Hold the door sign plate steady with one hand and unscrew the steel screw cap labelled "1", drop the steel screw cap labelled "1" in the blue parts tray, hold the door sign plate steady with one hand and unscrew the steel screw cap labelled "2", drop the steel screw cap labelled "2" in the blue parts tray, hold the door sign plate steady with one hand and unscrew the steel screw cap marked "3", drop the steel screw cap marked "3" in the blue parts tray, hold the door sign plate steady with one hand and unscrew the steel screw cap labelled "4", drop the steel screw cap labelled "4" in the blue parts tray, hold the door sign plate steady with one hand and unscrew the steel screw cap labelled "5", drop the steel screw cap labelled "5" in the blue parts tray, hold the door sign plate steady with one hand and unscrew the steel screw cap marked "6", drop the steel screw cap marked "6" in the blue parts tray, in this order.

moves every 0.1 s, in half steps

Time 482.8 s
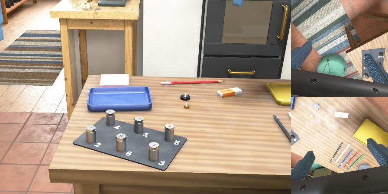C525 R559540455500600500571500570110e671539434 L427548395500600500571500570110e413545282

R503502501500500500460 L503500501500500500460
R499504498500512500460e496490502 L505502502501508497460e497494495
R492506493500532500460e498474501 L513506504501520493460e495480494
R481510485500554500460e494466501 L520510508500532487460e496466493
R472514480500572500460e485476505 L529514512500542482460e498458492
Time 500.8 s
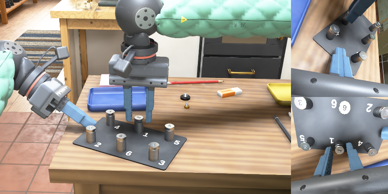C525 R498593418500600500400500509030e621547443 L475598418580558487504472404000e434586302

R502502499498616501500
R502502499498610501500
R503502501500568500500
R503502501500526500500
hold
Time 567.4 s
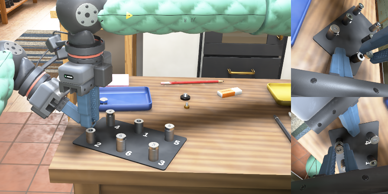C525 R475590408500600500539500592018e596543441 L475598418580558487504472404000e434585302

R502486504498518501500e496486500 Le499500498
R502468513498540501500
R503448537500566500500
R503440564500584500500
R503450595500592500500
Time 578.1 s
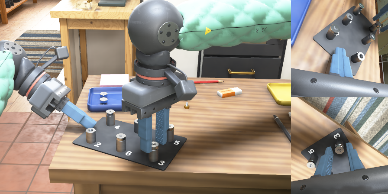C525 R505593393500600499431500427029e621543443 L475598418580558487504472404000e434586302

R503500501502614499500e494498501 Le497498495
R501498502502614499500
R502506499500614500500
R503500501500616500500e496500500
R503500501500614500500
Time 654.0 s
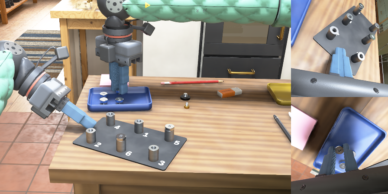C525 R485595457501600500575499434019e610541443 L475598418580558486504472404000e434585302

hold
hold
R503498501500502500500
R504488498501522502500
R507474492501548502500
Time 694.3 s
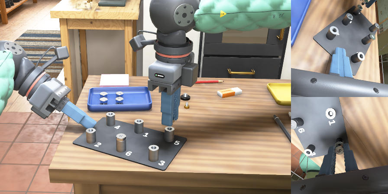C525 R513589411500600500547500588018e635537443 L475598418580558486504472404000e435584302

R479472547500582500500e480482501
R466474575500604500500e474486502
R454484599500616500500e465486502
R447496609501618502500
R448512606501618502500
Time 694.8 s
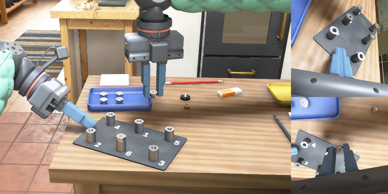C525 R504584431500600499599500517018e629534443 L475598418580558487504472404000e434585302

R452524600501620502500
R464542576503618501500e458512501
R477550552502614499500e469514500
R489544528503594501500e482512500
R496536513503570501500e489514501
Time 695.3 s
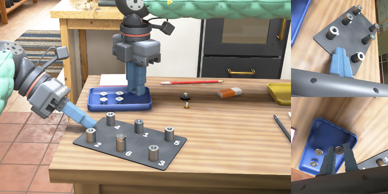C525 R495593449500600499566499425018e621538443 L475598418580558486504472404000e434584302

R499518503501538502500e494506501
Re493502499
R502500499500502500500
hold
R503502501500500500515
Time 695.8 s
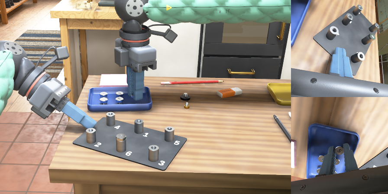C525 R495595449500600500552500415018e621539443 L475598418580558486504472404000e434584302

R503502501500500500512
hold
hold
R502498499500504500500
R503486496500522500500
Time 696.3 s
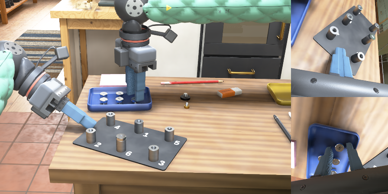C525 R495595449500600500551500414030e621538443 L475598418580558486504472404000e434584302

R503470487500546500500
R501458466500572500500
R497452441500590500500e488476499
R495462424502592499500e484476499
R495476411502592499500e477482498
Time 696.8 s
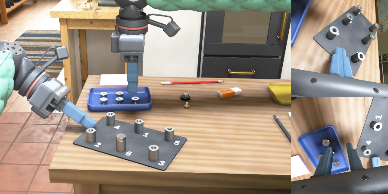C525 R494585438500600500490500400030e620534443 L475598418580558486504472404000e434584302

R496488403500590500500e477486498
R495496402498590501500
R495502400498590501500
R494512403500592500500
R496518417500590500500
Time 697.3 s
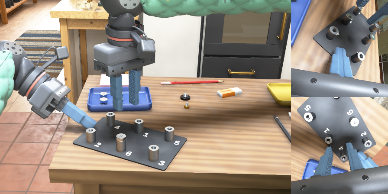C525 R491584413500600501420500439030e614532443 L475598418580558487504472404000e434585302

R496524426500592500500
R498528447500598500500e472504498
R499528467500608500500e481498498
R502526486498612501500
R502526495498612501500
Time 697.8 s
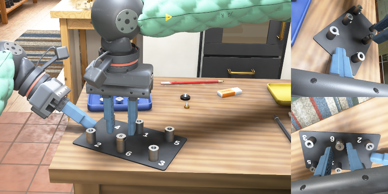C525 R490591400501600500403500526030e609534443 L475598418580558487504472404000e434586302

R501516502500598500500
R503514501500574500500
R502508499500546500500
hold
R503502501500504500500
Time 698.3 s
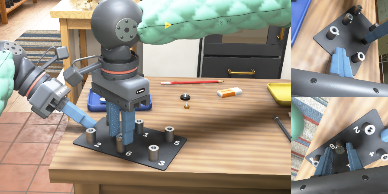C525 R490594400501600500433500574030e609536443 L475598418580558486504472404000e434585302

hold
hold
hold
R503500501500500500471
hold
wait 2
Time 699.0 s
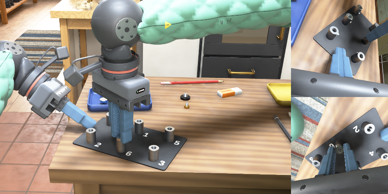C525 R490594400501600500433501574018e609536443 L475598418580558486504472404000e434585302

R503502501501498502500
R503500501501466502500
R503500501500422500500
R503500501500392500500
R503500501500384500500e493498499
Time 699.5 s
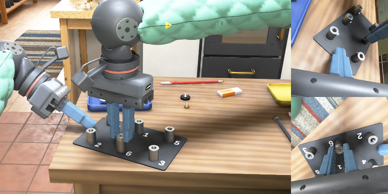C525 R490594400500600500407500536018e609537443 L475598418580558486504472404000e434585302

R503500501500384500500
R503500501500386500500
R503500501500386500500e493500499
R503500501499386498500
R503500501499386498500
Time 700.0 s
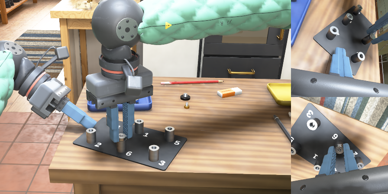C525 R490594400500600500422500438018e609537443 L475598418580558486504472404000e434585302

R503500501500386500500e493498499
R503500501500382500500
R503500501500386500500
R503500501500384500500e495498498 Le496502497
R503500501500386500500
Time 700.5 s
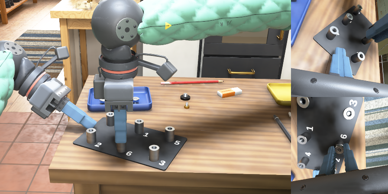C525 R490593400500600500504500400018e609537443 L475598418580558486504472404000e434585302

R503500501500386500500
R503500501499386498500e493496499
R503500501499386498500
R503500501499384498500
R504500503498384501500e496498500
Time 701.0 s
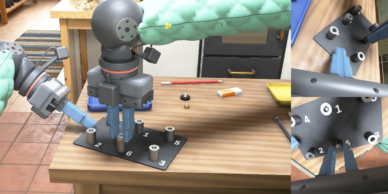C525 R490593400500600500593500462018e609538443 L475598418580558486504472404000e434586302

R503500501498384501500
R503500501500384500500
R502500499500386500500
R500500500500384500500e493496499
R500500500500386500500
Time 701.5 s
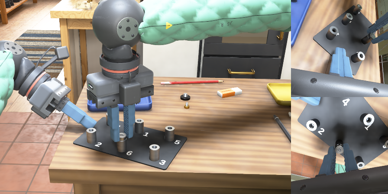C525 R490593401500600500585500552018e609538443 L475598418580558487504472404000e434585302

R500500500500384500500
R500500500500386500515e493496499
R502500499500418500512
R502500499500462500500
hold
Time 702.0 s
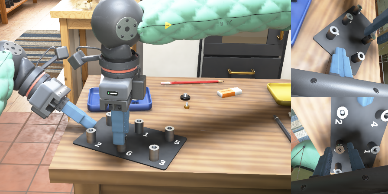C525 R490593400500600500512500599030e609538443 L475598418580558487504472404000e434586302

R503502501500502500500
R503502501500534500500
R503502501500578500500
R502502499500606500500
R502502499501616502500e496496500
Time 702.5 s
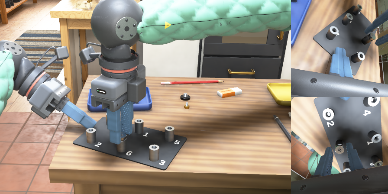C525 R490593400501600500555500583030e609539443 L475598418580558487504472404000e434586302

R503502501501614502500
R503500501500616500500
R503502501500616500500e493498499
R503500501501614502500
R503502501501614502500e495490498
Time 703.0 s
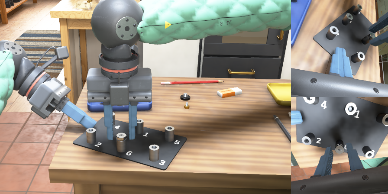C525 R490593401500600500600500495030e609538443 L475598418580558487504472404000e434585302

R502502499500614500500
R502500499500614500500
R503498501500616500500
R503502501500614500500
R503502501500614500500e494494501
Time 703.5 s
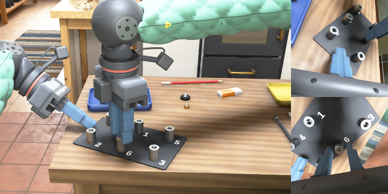C525 R490593401500600500555500417030e609538443 L475598418580558487504472404000e434586302

R502502499500614500500
R502500499503614501500
R502504499503614501500e493498499
R503500501501614502500
R503500501500616500500
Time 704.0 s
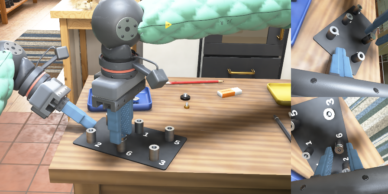C525 R490593400500600500447500415030e609537443 L475598418580558487504472404000e434585302

R503502501500614500500e493494499
R502502499500614500500
R503502501500616500500
R503500501500614500500e493496499
R503500501500612500500
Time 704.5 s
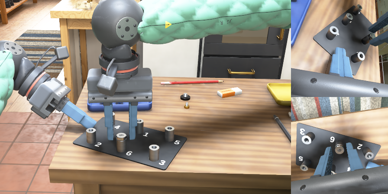C525 R490593401500600500400500502030e609536443 L475598418580558487504472404000e434585302

R502500499500614500500
R502504499500612500500e490494498
R502502499502582499500
R503500501500538500500
R503500501500510500500
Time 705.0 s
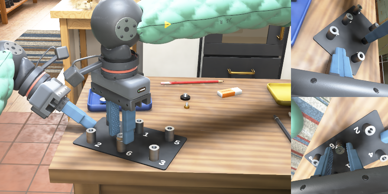C525 R490593400501600500430500572030e609535443 L475598418580558487504472404000e434585302

hold
hold
R502502499501498502471
hold
R503500501500500500500
